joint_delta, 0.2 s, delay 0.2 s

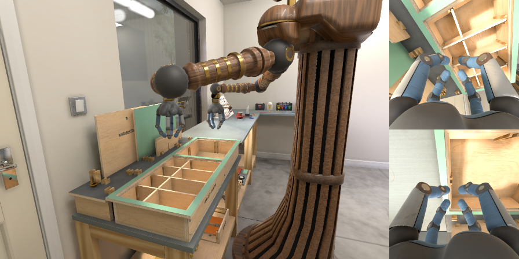R joints 78 73 -101 128 70 -91 6, 503 -354 119, 0 0 -100, 71 70 0, 35, tips 0 -28 178, 28 0 178, 0 28 179, -28 0 179. L joints 52 79 -93 118 78 -93 86, 598 202 185, 1 1 -100, -94 -35 -2, 36, tips 0 28 179, 28 0 179, 0 -28 178, -27 0 179. Torso joints 399. Base. Camera 70 1174 452, 36 -91 -22, -93 -36 -3

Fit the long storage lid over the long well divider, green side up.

R501501502501502499500499t500500500i500500500m500501500r500500499 L372547554381561489323500t500500499i500500500m500500500r500500500 T498 B500500500
